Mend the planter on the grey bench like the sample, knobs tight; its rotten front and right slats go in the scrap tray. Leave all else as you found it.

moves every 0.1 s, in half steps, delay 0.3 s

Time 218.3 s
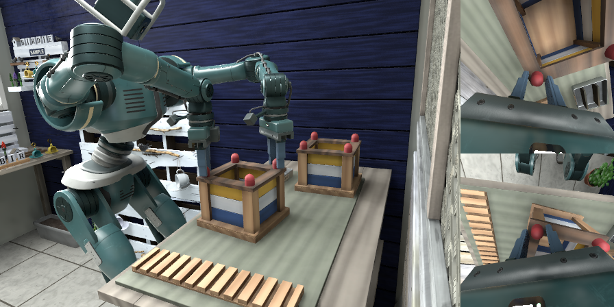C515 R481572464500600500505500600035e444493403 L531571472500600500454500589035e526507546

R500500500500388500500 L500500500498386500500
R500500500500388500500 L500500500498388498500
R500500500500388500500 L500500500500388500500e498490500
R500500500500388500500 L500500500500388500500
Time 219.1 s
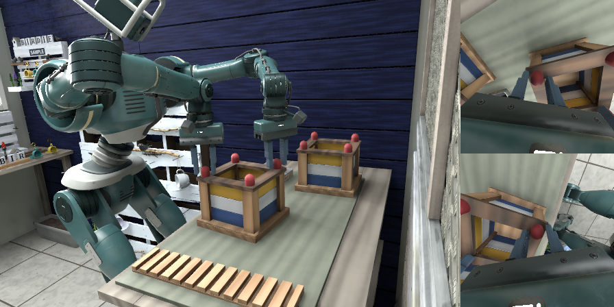C515 R481572463500600500400500506035e444499401 L531571472500600500411500455035e525504545

R500500500500388500500 L500500500500388500500e496484496
R500500500500388500500 L500500502498388500500
R500500500498388500500e500504498 L500500500498388500500
R500500500498388500500 L500500500500388500500
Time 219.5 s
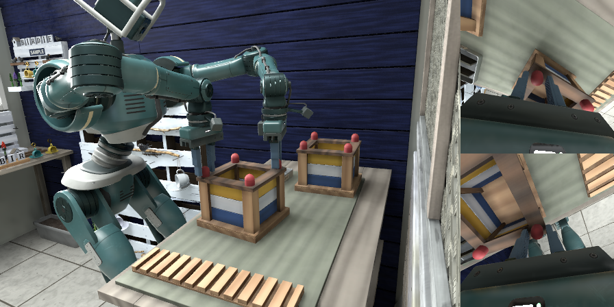C515 R481572463500600500436500423035e444500400 L531571472500600500483500401035e525502545

R500500500500386500500 L502500500500386500500e496486496
R500500500500388500500 L500500500498388498500
R500500500498396500500e502500502 L500500500500396498500
R500500500498408500500 L500500500500408500500
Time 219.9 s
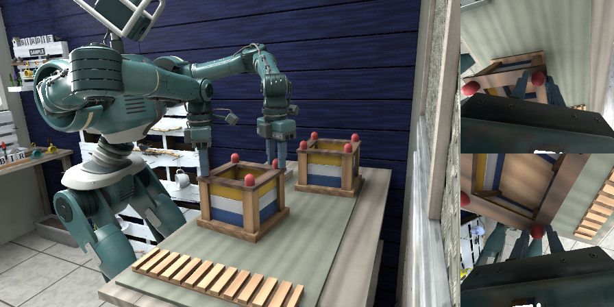C515 R481572463500600500514500401035e444502400 L531571472500600500562500422035e524499544

R500500500500436500500 L500500500500436500500
R500502500500470500500 L500500500500470500500
L500502500
Le498492500
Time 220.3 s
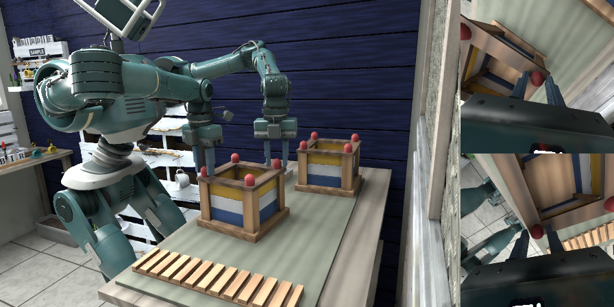C515 R481572463500600500576500435035e444502400 L531571472500600500598500482035e524497543

R500500500500502500481 L500500500500502500481
hold
L500500500500500500500
hold
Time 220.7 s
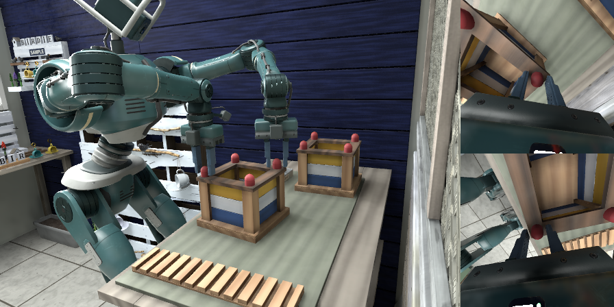C515 R481572463500600500581500441034e444503400 L531571472500600500599500489033e523496543

R500500500500504500500 L500502500500506500500
R500500500500532500500 L498502500500532500500
R500500500500564500500 L498502500500562500500
R500500500500588500500 L498500500500588500500
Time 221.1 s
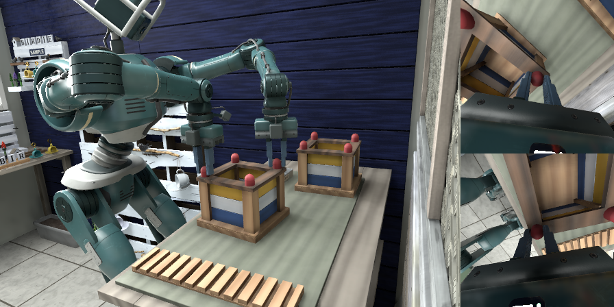C515 R481572463500600500580500440024e444503400 L531571472500600500599500489024e523495543

R500500500502604500500e500492502 L498500500500606500500e504514504
R500500500502610500500 L498500500500612502500
R500500500502612500500 L498500500502614502500e502510502
R500500500502612500500 L498500500502614502500
